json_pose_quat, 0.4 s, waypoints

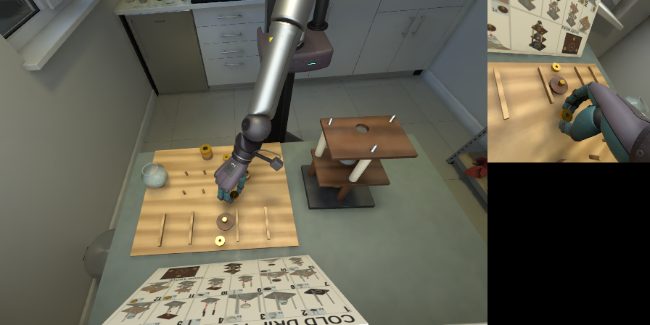R 639 -238 44, 0 0 -100, 64 -77 0, 20, tips 16 29 124, 23 65 125, 6 64 125, -10 40 60, -21 39 54. Base. Camera 957 -191 662, -58 -2 -82, 5 100 -5
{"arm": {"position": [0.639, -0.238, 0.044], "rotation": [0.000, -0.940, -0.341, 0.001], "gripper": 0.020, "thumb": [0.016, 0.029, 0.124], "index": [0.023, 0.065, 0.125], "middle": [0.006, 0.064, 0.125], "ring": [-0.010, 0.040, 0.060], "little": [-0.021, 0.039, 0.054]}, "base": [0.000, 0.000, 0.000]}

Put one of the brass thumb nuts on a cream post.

{"arm": {"position": [0.639, -0.238, 0.075], "rotation": [0.001, -0.940, -0.341, 0.001], "gripper": 0.005, "thumb": [0.017, 0.043, 0.120], "index": [0.022, 0.058, 0.123], "middle": [0.006, 0.057, 0.123], "ring": [-0.010, 0.041, 0.057], "little": [-0.021, 0.039, 0.052]}}
